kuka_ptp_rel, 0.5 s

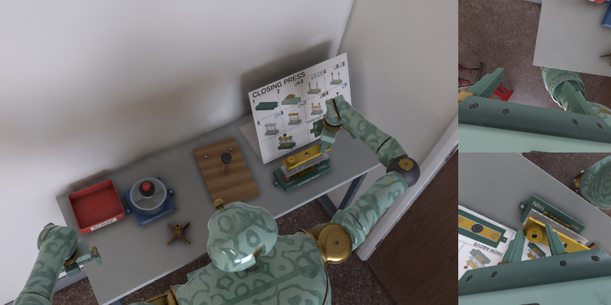R joints 124 77 -119 92 -116 101 -65, 463 -502 142, 0 0 -100, -73 68 0, 40. L joints 19 132 -15 130 143 -74 44, 335 399 231, 0 0 -100, 0 -100 0, 110. Torso joints 273. Base. Camera -220 235 1559, 47 -25 -85, -42 -91 3

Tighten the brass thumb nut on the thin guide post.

R: PTP_REL {A1 0.78, A2 -0.25, A3 -1.40, A4 -0.04, A5 0.52, A6 -0.83, A7 -59.94}
L: PTP_REL {A1 -0.39, A2 -0.18, A3 0.05, A4 -0.04, A5 -0.33, A6 0.19, A7 0.09}
SET_torso({t1 1.4})
